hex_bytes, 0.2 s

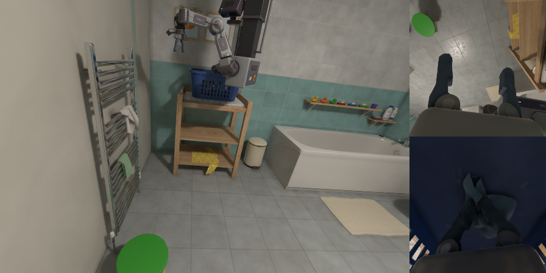R 112 349 1945, 1 100 0, -32 0 95, 2. L -177 -20 1324, 0 100 0, 52 0 86, 72. Base. Camera 1303, 5 41 91, 99 -12 0

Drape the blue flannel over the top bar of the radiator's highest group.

8AC80688580080B815FFF800800800800800800000800800800
